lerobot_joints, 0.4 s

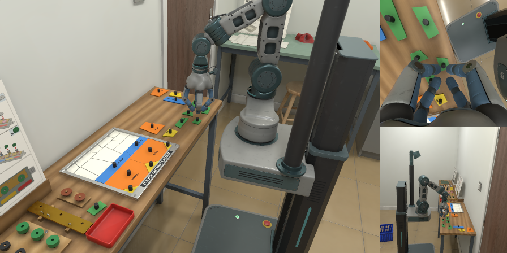R joints 87 -100 -6 138 0 48 -95, 309 -109 69, 0 0 -100, -31 95 0, 21, tips 0 -20 158, 20 0 157, 0 20 157, -20 0 157. Torso joints 538. Base. Camera 66 929 634, 22 -82 -53, -96 -27 3
{"j1.pos": 86.9, "j2.pos": -99.8, "j3.pos": -6.1, "j4.pos": 137.7, "j5.pos": -0.3, "j6.pos": 48.3, "j7.pos": -94.9, "grip.pos": 13, "thumb_x.pos": 0.0, "thumb_y.pos": -20.1, "thumb_z.pos": 157.6, "index_x.pos": 20.4, "index_y.pos": 0.0, "index_z.pos": 157.4, "middle_x.pos": 0.0, "middle_y.pos": 20.4, "middle_z.pos": 157.1, "ring_x.pos": -20.5, "ring_y.pos": 0.0, "ring_z.pos": 157.5, "t1.pos": 537.6, "forward.pos": 0.0, "left.pos": 0.0, "turn_left.pos": 0.0}

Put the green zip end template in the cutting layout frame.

{"j1.pos": 93.6, "j2.pos": -105.5, "j3.pos": 2.9, "j4.pos": 135.5, "j5.pos": -0.3, "j6.pos": 41.6, "j7.pos": -95.9, "grip.pos": 13, "thumb_x.pos": 0.0, "thumb_y.pos": -17.6, "thumb_z.pos": 157.6, "index_x.pos": 18.0, "index_y.pos": 0.0, "index_z.pos": 157.3, "middle_x.pos": 0.0, "middle_y.pos": 18.5, "middle_z.pos": 157.2, "ring_x.pos": -18.0, "ring_y.pos": 0.0, "ring_z.pos": 157.5, "t1.pos": 537.2, "forward.pos": 0.0, "left.pos": 0.0, "turn_left.pos": 0.0}
